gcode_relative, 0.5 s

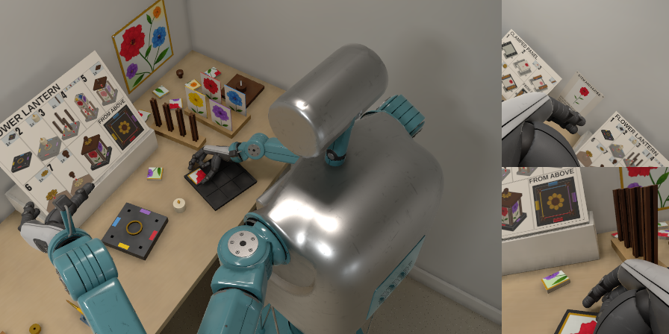R 532 -5 26, 7 79 -61, 100 -10 -1, 38, tips 15 10 124, 15 84 126, 6 44 74. L 317 429 575, 69 -64 -33, -55 -76 34, 96, tips 15 12 123, 21 -106 124, 4 -106 125. Base. Camera -256 510 1279, 44 -42 -80, -70 -71 -2

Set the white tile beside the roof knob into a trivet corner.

T1 G91 G1 X-2.7 Y-7.1 Z75.8 A-0.6 B0.1 C-0.6 S39.8
T1 M100 (thumb) -0.1 -1.4 0.0
